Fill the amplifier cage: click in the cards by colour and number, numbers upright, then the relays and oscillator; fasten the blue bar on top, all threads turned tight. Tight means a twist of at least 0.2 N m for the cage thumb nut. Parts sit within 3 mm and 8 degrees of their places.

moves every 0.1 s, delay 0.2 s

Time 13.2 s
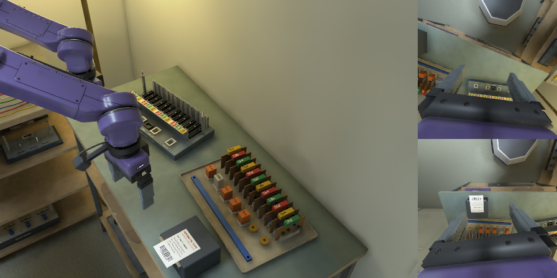C544 R464686401500600500431500573094e386599399 L428693470500600500431500572094e350630501

hold
B503500505
B511500517
B523501534
R502501505 L501501504 B533501550
L502502507 B541502562
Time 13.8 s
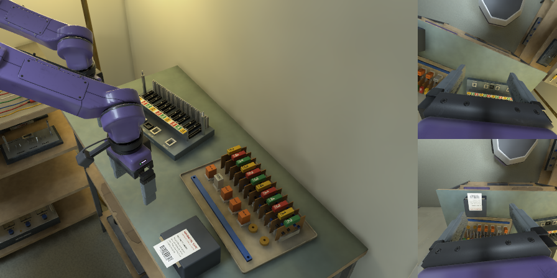C544 R467686409500600501428500569094e390599405 L427692476500600501428500569094e349630505

B546503569
L499500502 B547503572
B545503567
B540502560
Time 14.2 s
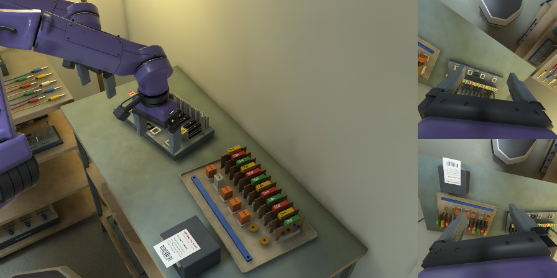C544 R476686451500600500416500554094e401599430 L424693509500600500416500554094e341630521

B533502549
B523501534
B512501517
R499499495
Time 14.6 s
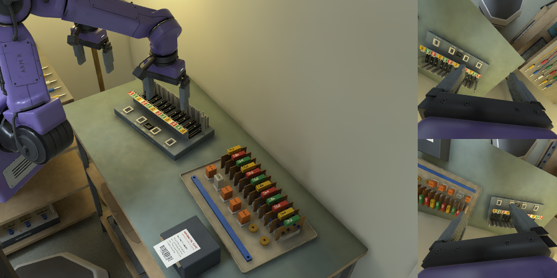C544 R477686483500600499409500541094e406599451 L417693533500600499409500541094e333630532

L501498494
R500499496 L501499496
hold
L500501503
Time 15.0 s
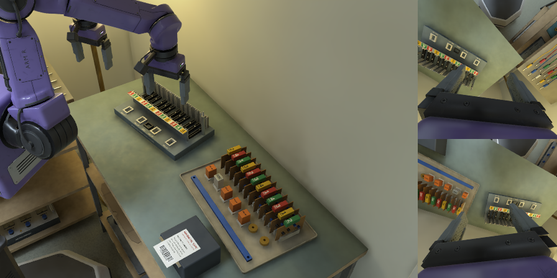C544 R477686483500600500409500540094e406599452 L417692532500600500408500540094e333630532

hold
hold
hold
R508505499 L491500503
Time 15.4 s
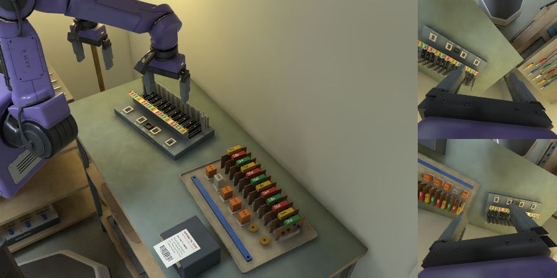C544 R477686484500600500409500540094e406599452 L417693533500600500408500540094e333630532

R518512500500499500500 L480500508
R531520501500494500500 L465500515
R540524501500487500496 L453500519
R543526500500481500500 L443500522
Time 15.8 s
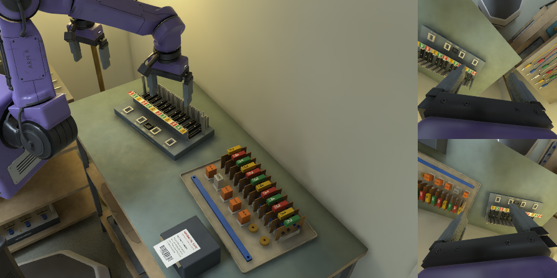C544 R482689484500600500408500539094e412599454 L412693535500600500408500540094e328629534

R542526499500478499492 L438500523
R539525499500476499500 L435500524
R537523499500476499492e542510503 L433500525
R535522500500475499500e540512502 L433500525
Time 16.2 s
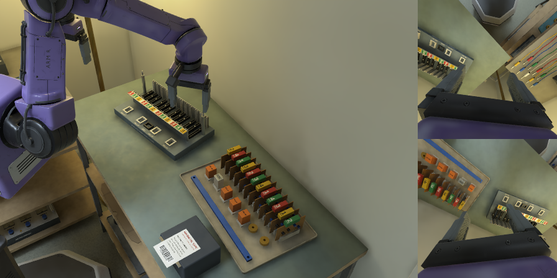C544 R495697484499600500402499518082e428600456 L394693542501600500408501540094e310628538

R535522500501475499492e539513501 L433500525
R535522500501475499500 L433500525
R535522500501475499491 L433500525
R535524500500475499500 L436500524
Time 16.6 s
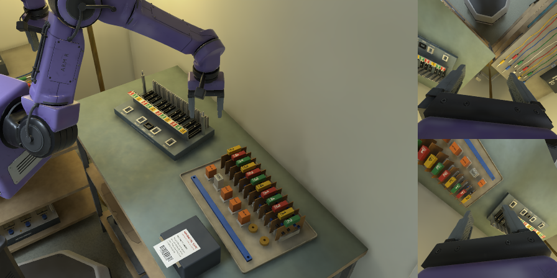C544 R506704484499600500400499491066e441604456 L373693550501600500408501540094e290629538

R535527500500475499500 L440500523
R535533500500476499500 L450500519
R534537500500478500500 L462500515
R527537500500484500500 L476500509
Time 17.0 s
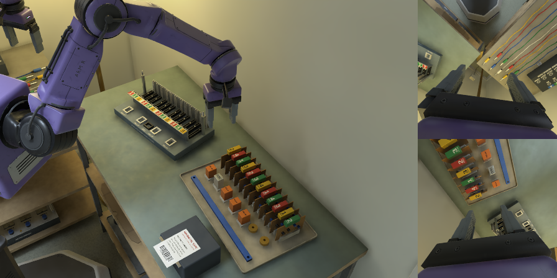C544 R517712484500600500406500465057e453611456 L353693557501600500408501540094e273632534

R519533500
R510522500501496499500
R504512500
hold
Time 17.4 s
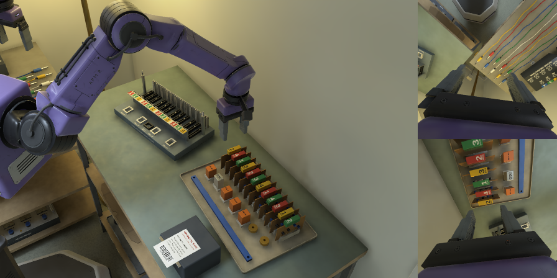C544 R524723484499600500412499453057e462618456 L348693560500600500408500540094e268634532

hold
hold
hold
R500509500
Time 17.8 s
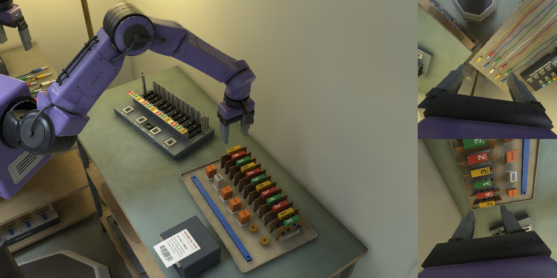C544 R524724484500600500412500452057e463619456 L347693560500600500408500540094e268634532

R500518500
R500529499
R501533499
R501531499
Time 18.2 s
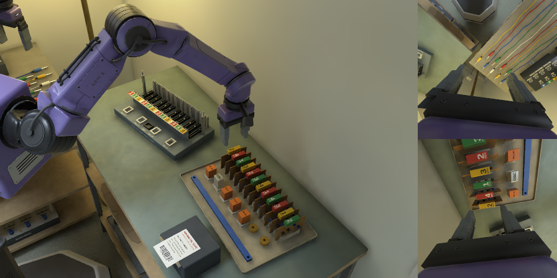C544 R524729484500600500412500452057e464621457 L347693560500600500408500540094e268634532

R500525499
R500515499
hold
hold
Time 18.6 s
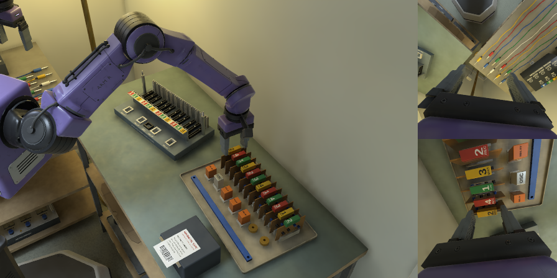C544 R525737483500600500412500452057e468626458 L348693560500600500408500540094e268634532

R500501500500500500473
hold
hold
hold
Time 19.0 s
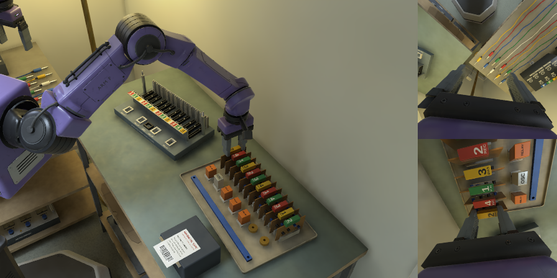C544 R524738483500600500412500452043e468626458 L347693559500600500408500540094e268634532

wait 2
R500491500e495495502
R499480500
R498464502
R495452505
R487445513500499500500
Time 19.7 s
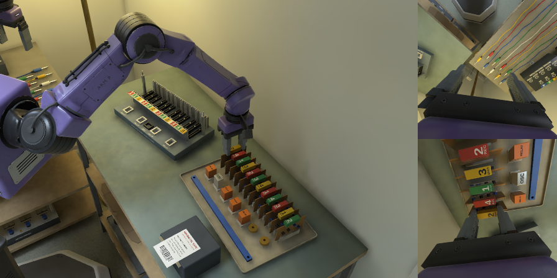C544 R524735483500600500412500452043e466623458 L348693560500600500408500540094e268634532

R479444522500497500500
R470450531499496500500
R463458538499494501500
R458467544500493501500e466484512
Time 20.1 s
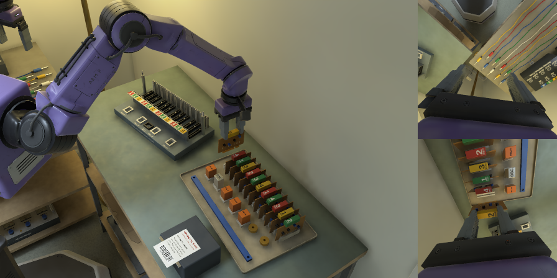C544 R520718488500600501413501451043e457614457 L347693559500600500408500540094e268634532

R455474547500493501500
R453478549500492500500
R452481550500492500500
R452482550500492500500
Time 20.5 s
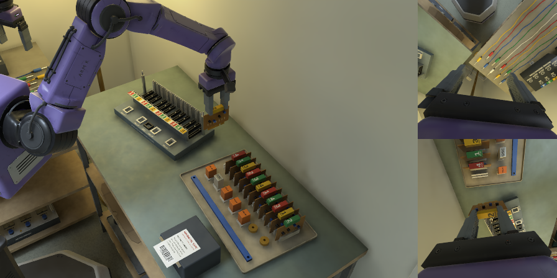C544 R507707501500600500417500445043e446610461 L347693559500600500408500540094e268634532

R452482551500492501500
R452482551500492501500
R452484551500492501500
R452487550501493500500e476505518
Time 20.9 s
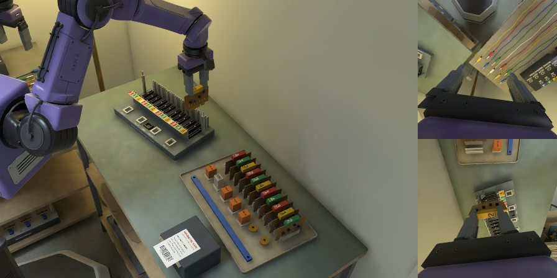C544 R492701517500600500422500438043e438608466 L347693559500600500408500540094e268634532

R452493550501493500500e477508520
R456505545
R462516539500496501500
R474525527
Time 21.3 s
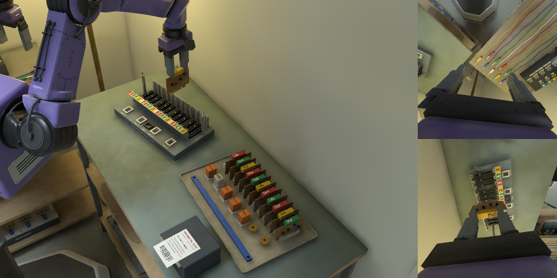C544 R477698533500600500427500432043e430611472 L347693559500600500408500540094e268634532

R485526516
R494520507
hold
hold
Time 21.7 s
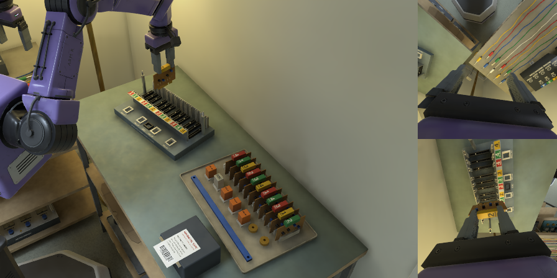C544 R469705542500600499429499430043e429615477 L347693560500600500408500540094e268634532

hold
hold
hold
R501509499500500499500
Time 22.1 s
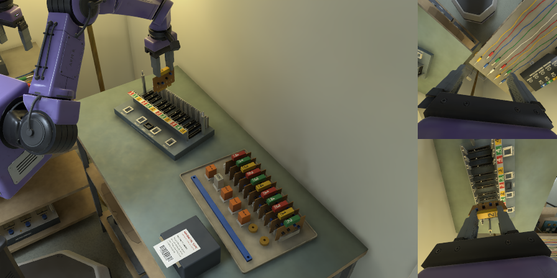C544 R468707542499600500429500430043e429615477 L347693560500600500408500540094e268634532

R501518499
R501529499
R501535499499501499500
R501534499
R500530499
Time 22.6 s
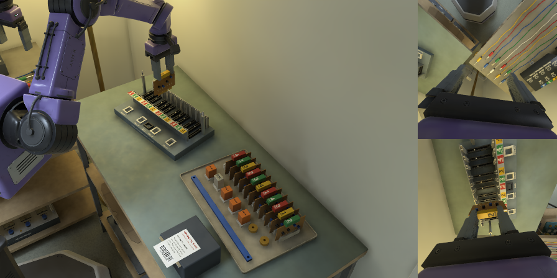C544 R468712542500600500429500430043e430618480 L347693559500600500408500540094e268634532

R500525499
R500522500e500510508
R500520500
R500519500
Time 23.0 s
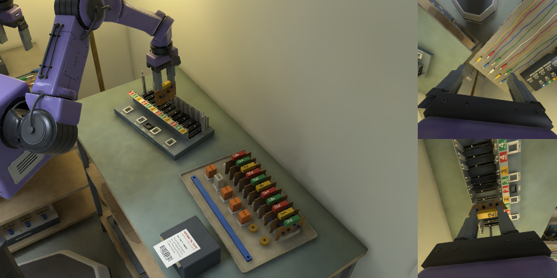C544 R469722542501600499428500430043e431622483 L347693560500600500408500540094e268634532

R500519500
R500518500
R500517499
R500516500
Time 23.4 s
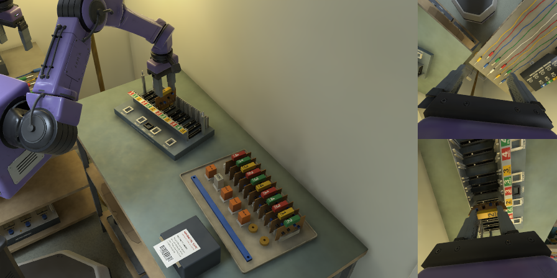C544 R469728542501600499428500430043e432625485 L347693560500600500408500540094e268634532

R500514500
R500514500
hold
hold
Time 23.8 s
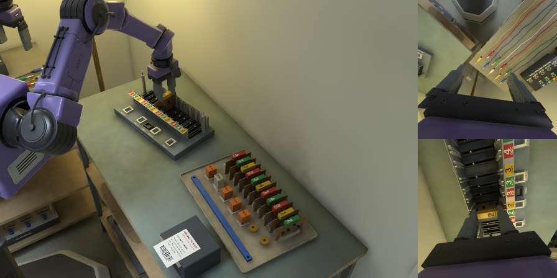C544 R469731542501600499428500430043e432627486 L347693559500600500408500540094e268634532

R500506500
R500499499
R500497499
hold
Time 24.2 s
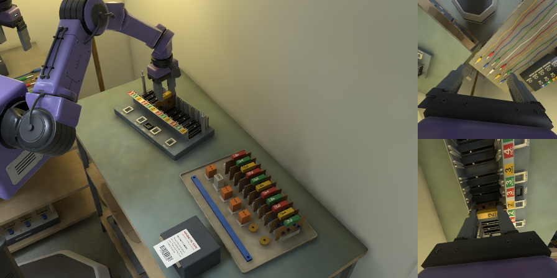C544 R469731542501600499428500430043e432626486 L347693559500600500408500540094e268634532

hold
hold
hold
R500499499500500500500 B500500500
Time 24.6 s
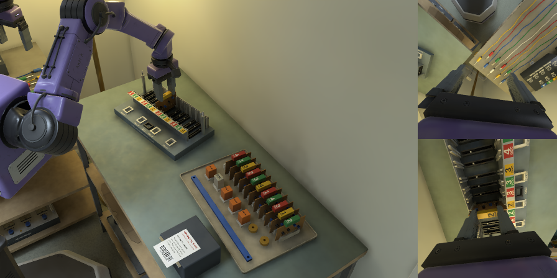C544 R469731542501600499428500430043e432626486 L347693560500600500408500540094e268634532

hold
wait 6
R500499500500500500510
R500500500500500500509
R500500500
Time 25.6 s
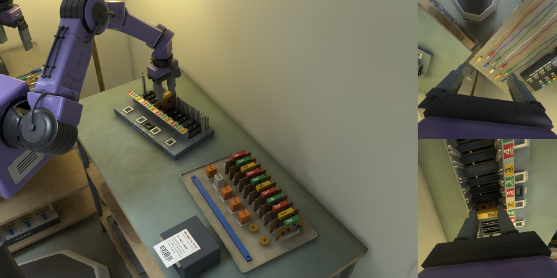C544 R469731542501600499428500430053e432626486 L347693560500600500408500540094e268634532

R500494499
R502484498
R508476491
R518473480
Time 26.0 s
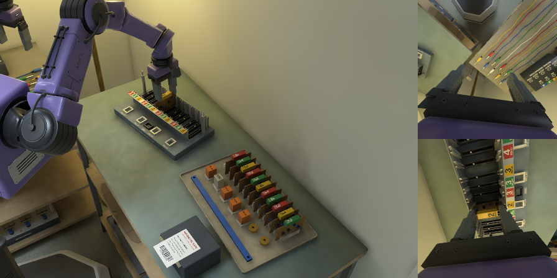C544 R469730542501600499428500430052e432625485 L347693560500600500408500540094e268634532

R529477467500502500500
R539483457500504501500
R545490451500506501500
R547496448500506501503e522488477
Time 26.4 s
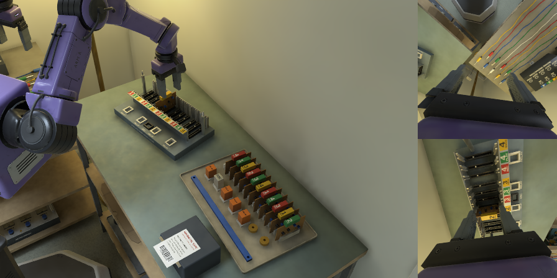C544 R476722534501600499427500432052e435619479 L347693560500600500408500540094e268634532

R547499448500507500500
R547500447500508500500
R547500447500508500500
R547501446500509500500
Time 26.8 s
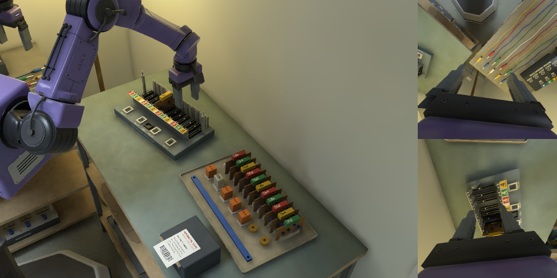C544 R491721518500600500422500437055e442615472 L347693560500600500408500540094e268634532

R548501447500508500500
R548501447500508500500
R548502447500508500500e526504479
R547504447500508500500
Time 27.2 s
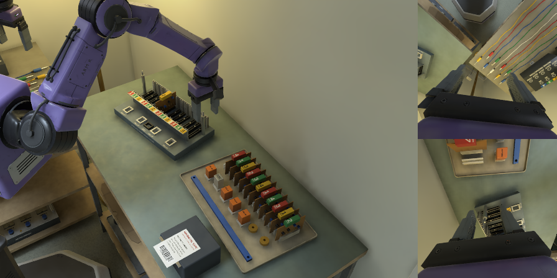C544 R507721501500600500417500444055e452615464 L347693559500600500408500540094e268634532

R545508449500506500500
R543515452500505500500
R535520461
R525524473
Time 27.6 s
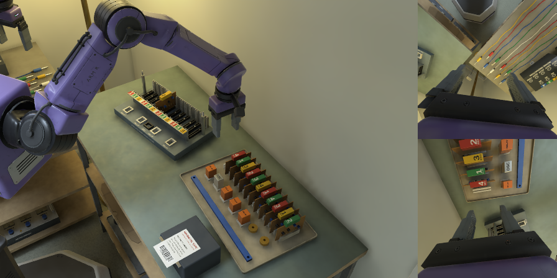C544 R521723485499600500413500451055e461617457 L347693559500600500408500540094e268634532

R513520485
R506512493
hold
R500501499
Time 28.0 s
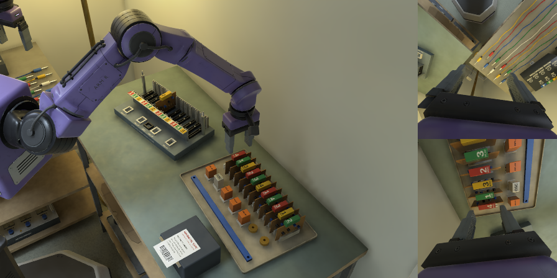C544 R528730478499600500412499452055e467622454 L348693559500600500408500540094e268634532

hold
hold
R500509500
R500518500
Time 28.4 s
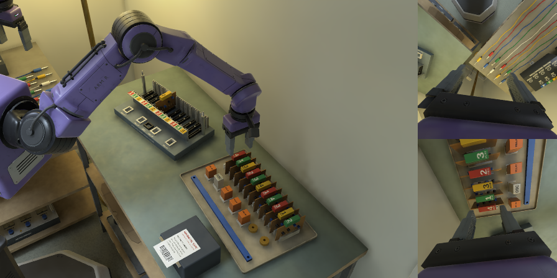C544 R528730477500600500412500452055e467622454 L347693559500600500408500540094e268634532

R500523500
R500522500
R500515500
hold
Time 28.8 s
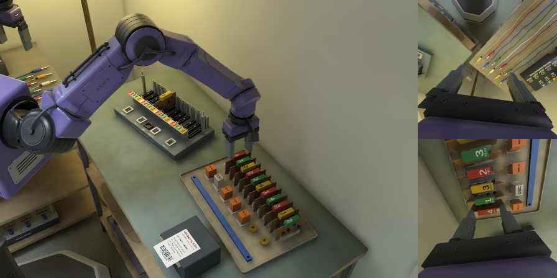C544 R528736478500600500412500452055e469625455 L347693559500600500408500540094e268634532

R499503500500501499500
R499501500500500499475
hold
R500500500500500500500
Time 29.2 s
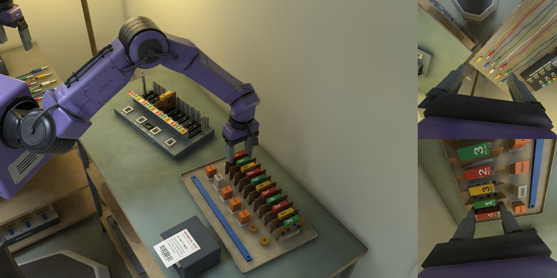C544 R528738478500600500412500452046e469626456 L347693559500600500408500540094e268634532

hold
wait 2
R500490500
R500479501
R498463503e484480499
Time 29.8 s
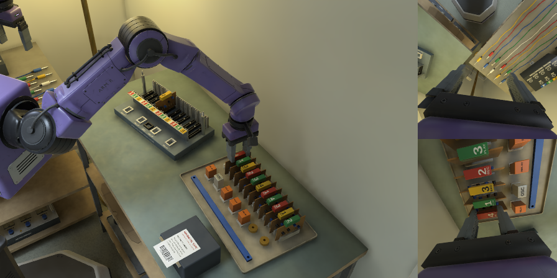C544 R528738478500600500412500452043e469626456 L347693559500600500408500540094e268634532

R493452507500499500500
R484446518500497500500
R474448528500495500500
R466456538500493500500
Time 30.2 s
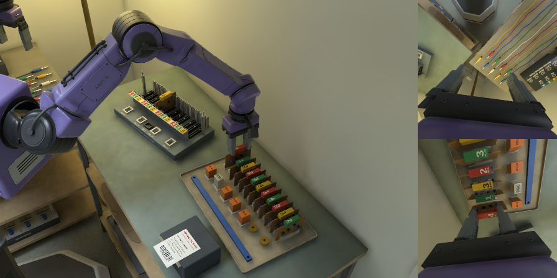C544 R527727479501600500412501452043e463619455 L348693559500600500408500540094e268634532

R460464545500491501500
R457470549500490501500
R455474550499490501500
R454475551500490500500e468490516
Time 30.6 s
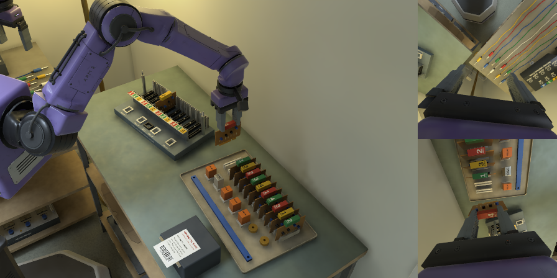C544 R516713491501600500416501445043e453612457 L347693559500600500408500540094e268634532

R454476551500490500500
R454479552500490500500
R455485551500491501500
R460499545500493501500
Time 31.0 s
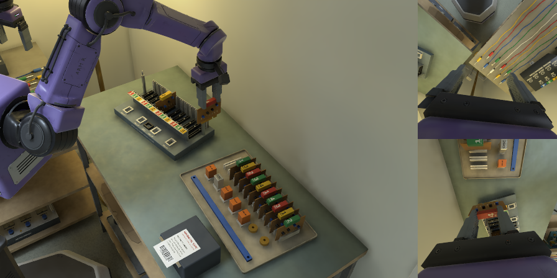C544 R502705507501600500423501436043e443609462 L347693559500600500408500540094e268634532

R467513537500495501500
R478524525
R487527515
R494520507
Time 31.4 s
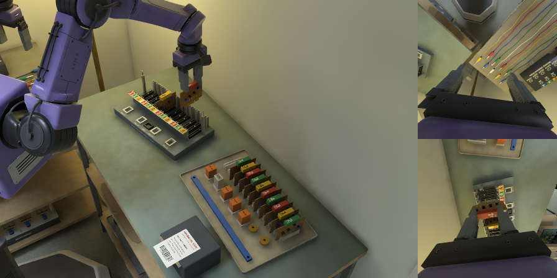C544 R489705521500600499428500431043e438611468 L347693560500600500408500540094e268634532

R498511502
hold
hold
hold
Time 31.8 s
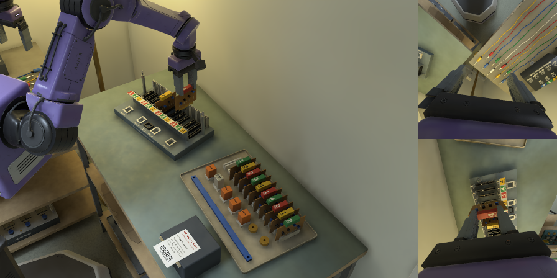C544 R487711523500600500428500430043e439612470 L347693560500600500408500540094e268634532

hold
R500510500
R500519500e501507508
R500528499
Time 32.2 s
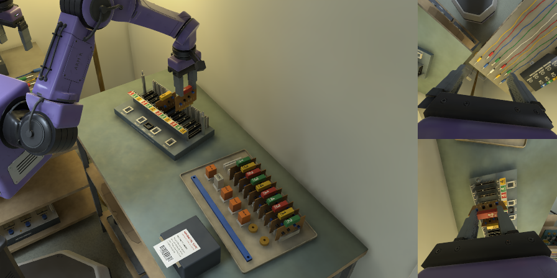C544 R487712523500600500428500430043e439613470 L347693560500600500408500540094e268634532

R500531500
R500529500
R500525500
R500522500
